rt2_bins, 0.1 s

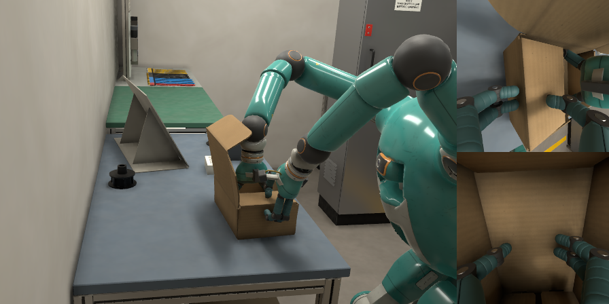R 517 -25 16, -1 4 -100, -98 -20 1, 66, tips 0 -42 142, 12 42 143, -12 40 143. L 486 76 80, 29 -50 -82, 5 -85 53, 37, tips 0 27 129, 12 -27 131, -12 -28 132. Base. Camera 696 1137 566, -9 -95 -31, -100 8 5

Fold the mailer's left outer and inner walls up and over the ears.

0 128 128 128 128 128 128 151 128 128 128 128 128 128 128 128 128 129 128 127 129 128 128 183 128 128 128 128 128 128 128 128 128 128 128 128
